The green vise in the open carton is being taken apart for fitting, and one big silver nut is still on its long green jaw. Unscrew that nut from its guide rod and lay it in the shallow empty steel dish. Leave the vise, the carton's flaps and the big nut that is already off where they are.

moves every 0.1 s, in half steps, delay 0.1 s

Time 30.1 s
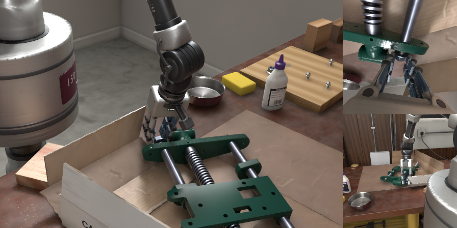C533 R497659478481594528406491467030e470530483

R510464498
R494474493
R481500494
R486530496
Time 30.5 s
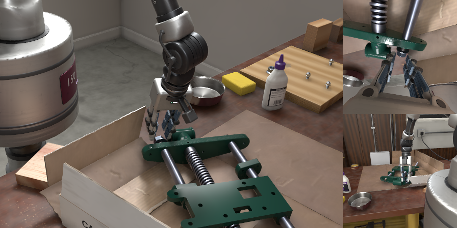C533 R498654477481594528406491467030e468527484

R497530501
R510504507
R511476505
R496474498
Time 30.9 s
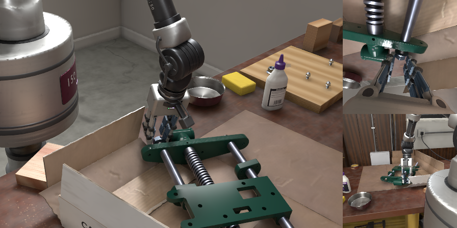C533 R497657477481594529406491467030e469529483

R483500494
R487530494
R501530503499498502500
R513502506
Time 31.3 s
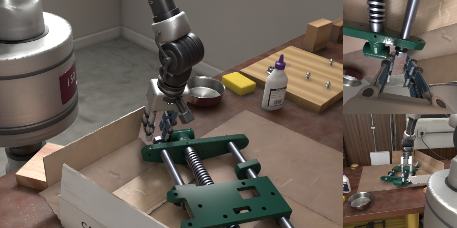C533 R496655477482594528406492467031e468527483

R514474504
R496472498
R485498495
R486530496
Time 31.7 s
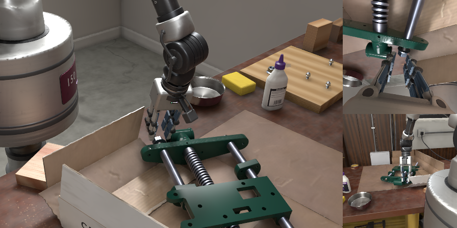C533 R497654477480594528406490467030e468527484

R501530503
R515500507
R514474502
R497474497
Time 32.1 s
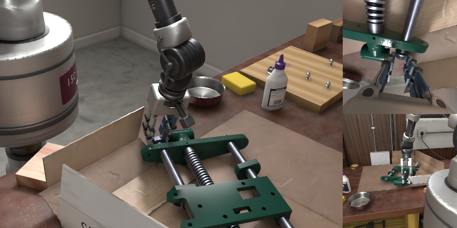C533 R497657477480594528406490467030e469529483

R483500494
R486530498
R501528503
R515500507
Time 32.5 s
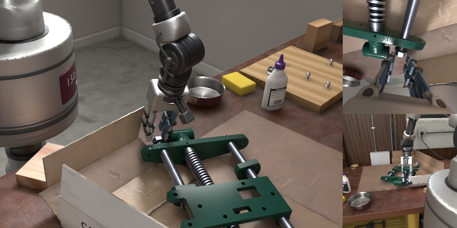C533 R496655477481594528406491467031e468527483

R514472502
R496474498
R485500495
R486530496
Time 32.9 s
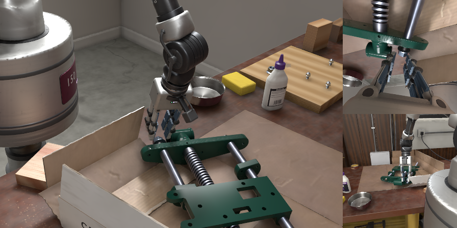C533 R497654477480594528406490467030e468527484

R502530501
R515500507
R514472504
R497472497
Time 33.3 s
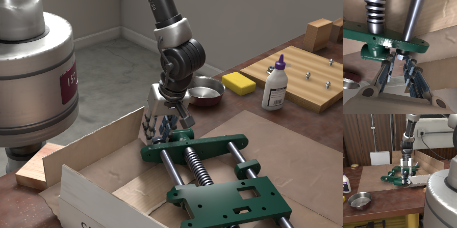C533 R497658477480594528406490467030e469529483

R485498495
R491522496
R502528501
R510518502
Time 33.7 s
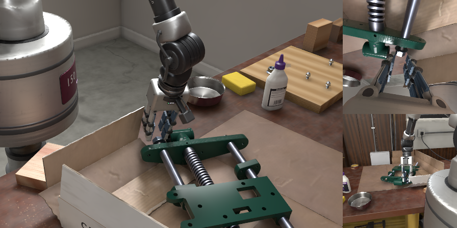C533 R496655477480594528406490467030e468527483

R510504502
hold
hold
hold
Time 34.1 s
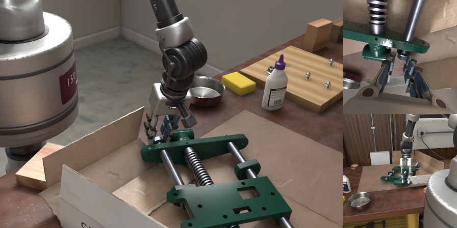C533 R497657477480594528406490467030e470530483

R503500499500500500486
hold
hold
hold
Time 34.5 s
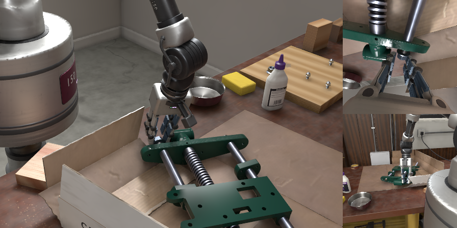C533 R497657477480594528406490467028e470530483

R506500501
hold
R506500501500500500492
R506500501498500504500
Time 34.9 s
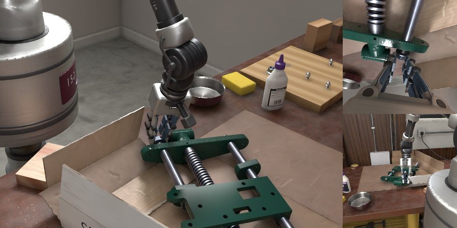C533 R497657477479594528406489467023e470530483

R507500503497500507500
R506500507496498509500
R505500509
R503500508498498504500
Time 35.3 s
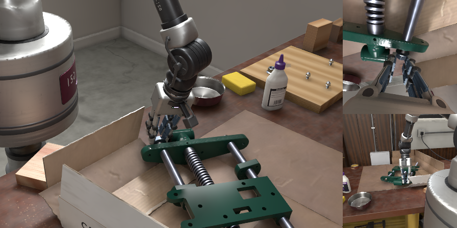C533 R497657477475593526407484467023e471531484

R502500505499500502500
hold
hold
R502488501
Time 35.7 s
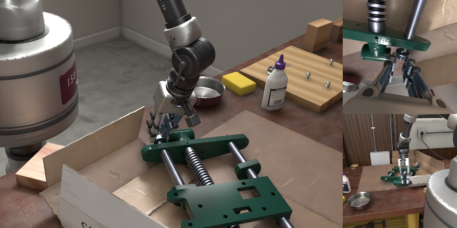C533 R498657479473593525407483467023e472531486

R504474502
R508462501
R509460504
R518452508
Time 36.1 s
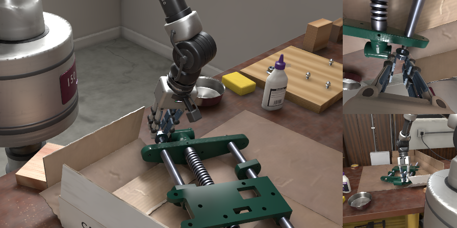C533 R498653479474593525407483467023e471529486

R527448519501498498500
R534458542504494491500
R534480566507490485500
R536496586508488477500
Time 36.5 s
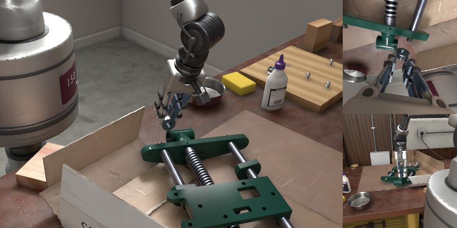C533 R503644483475593526407485465023e469523491

R536502595509486475500
R535506602511486472500
R537506602511486472500
R537506602511486472500
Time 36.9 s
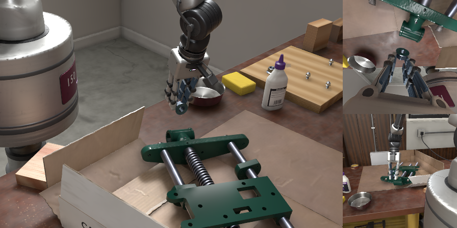C533 R510644501487595529410501456023e470519499

R537506602511484472500
R537506602511484472500
R537506602509486471500
R537510598509486471500
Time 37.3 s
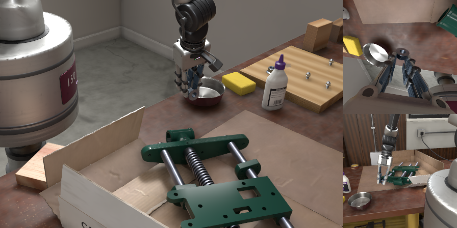C533 R518645521502594535417521448023e471517509

R534514594511484470500
R530522584511484472500
R527530571511486472500
R525538566511486472500
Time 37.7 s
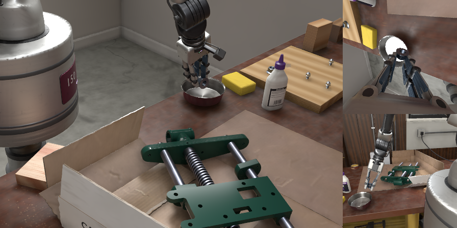C533 R524648540516590541429539442023e474519517

R524540559511486472500
R518538548509486475500
R513528534506490481500
R508516517503494488500
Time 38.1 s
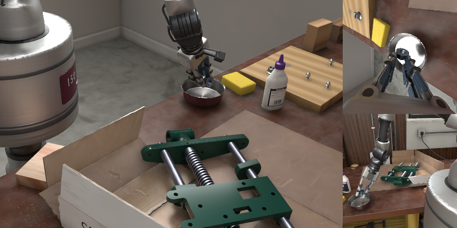C533 R529655552526583549443554439023e479527521

R504506506
hold
hold
R503502499
R504504500
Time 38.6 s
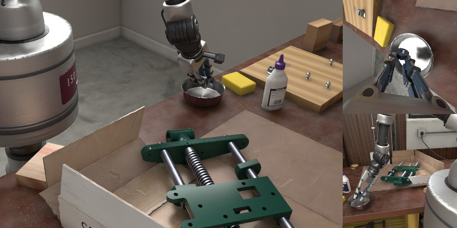C533 R530657554529581551447558438023e480529522

R507508499
R507510499
R503512499
R500512500
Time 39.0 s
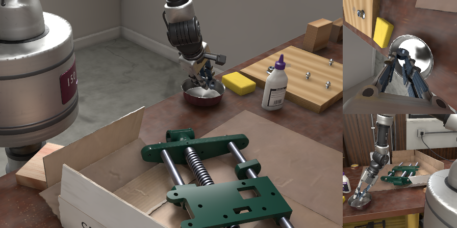C533 R531659554529581551447558438023e481531522

R500512500
R500512500
R500512500
R500512500
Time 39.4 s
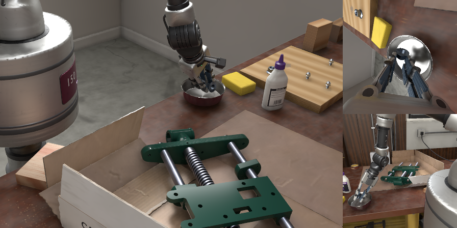C533 R531661554529581551447558438023e482533522

R500512500
R500512500
R500512500
R500512500
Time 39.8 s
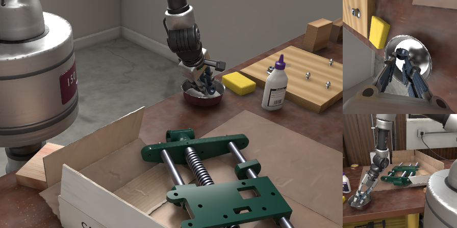C533 R531664554529581551447558438023e483535522

R500512500
R500512500
R500510500
R500500500
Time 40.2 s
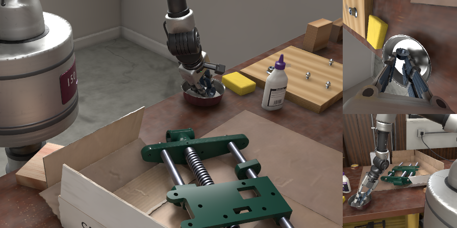C533 R531666554529581551447558438023e484537522

hold
hold
hold
hold
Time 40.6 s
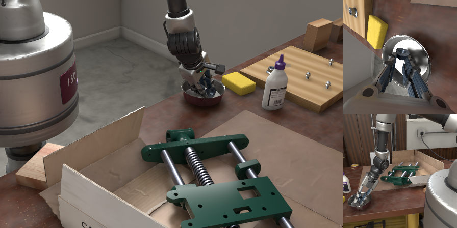C533 R531666554529581551447558438023e484537522

hold
R502498501500500500516
R504496502
R503494503
R503494503
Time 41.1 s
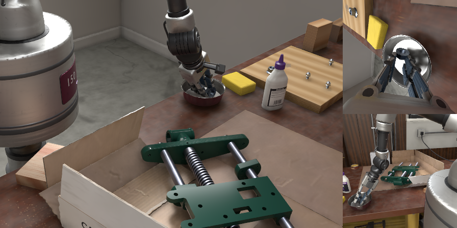C533 R531665554529581551447558438027e484537522

R500490500
R498482495
R494464489
R490446484500500500508
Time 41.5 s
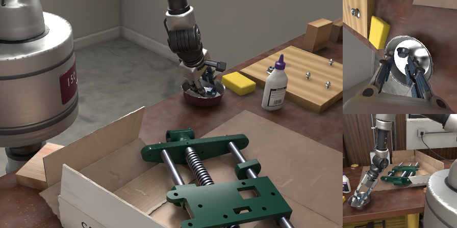C533 R531663554529581551447558438039e483535522

R487428481
R486420478500500500515
R488422477
R489430480
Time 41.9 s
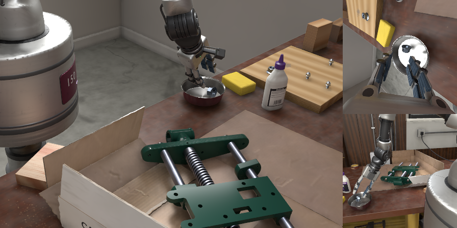C533 R529651551530581551447558438052e477524520

R493450486
R495468491
R497486497
hold
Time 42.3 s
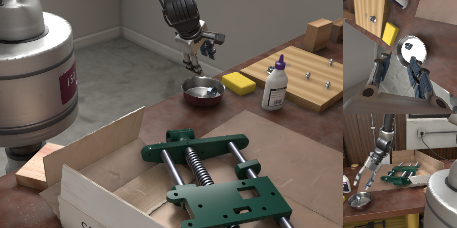C533 R527640547530581551447558438054e470515518

hold
hold
hold
hold
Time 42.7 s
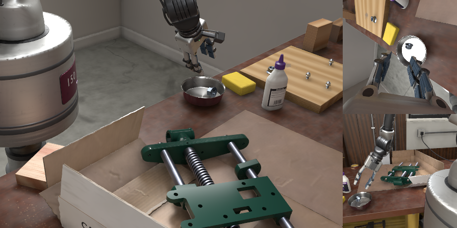C533 R527639547530581551447558438054e470514518

hold
hold
hold
hold
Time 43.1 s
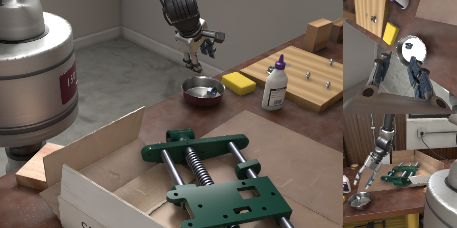C533 R527639547530581551447558438054e470514518

done
